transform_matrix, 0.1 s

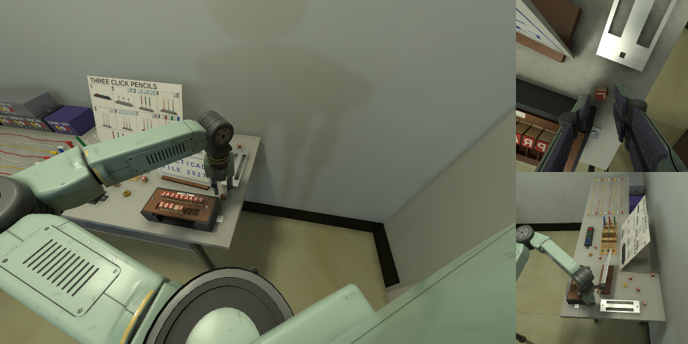R 617 -73 835, 2 7 -100, -26 -96 -7, 30. Base. Camera 228 -32 1345, 61 -27 -75, -41 -91 0
matrix: 0.967 -0.256 0.021 0.617 -0.257 -0.964 0.068 -0.073 0.003 -0.071 -0.997 0.835; gripper: 0.030
base: 0.000 0.000 0.000

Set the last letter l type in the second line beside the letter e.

matrix: 0.967 -0.254 0.020 0.618 -0.255 -0.965 0.066 -0.072 0.003 -0.069 -0.998 0.828
